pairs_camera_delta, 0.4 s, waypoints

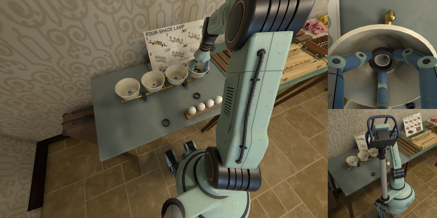R 218 -257 723, -1 48 88, 10 88 -47, 41, tips 0 -28 147, 25 14 146, -25 14 147. Base. Head -22 62. Camera 625, 0 -47 -88

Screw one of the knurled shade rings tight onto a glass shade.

position x=+0 y=-5 z=-8 rotation rx=+0.1 ry=-14.1 rz=-26.1 grip=+9 thumb thumb_x=+0 thumb_y=-4 thumb_z=+0 index index_x=+3 index_y=+2 index_z=+0 middle middle_x=-3 middle_y=+2 middle_z=+0 | base forward=+0 left=-1 turn_left=+0.0 | head pan=+0.3 tilt=-0.1
